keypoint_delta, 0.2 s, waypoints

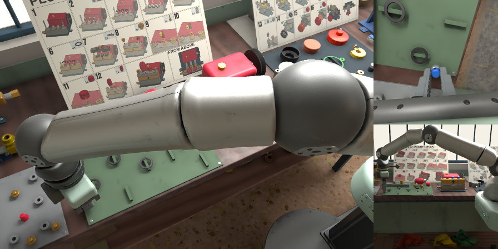R -202 596 246, 0 100 0, 67 0 -74, 16. Camera 621, 1 80 60, 100 -1 0

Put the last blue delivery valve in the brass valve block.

R510480500503500497497500503
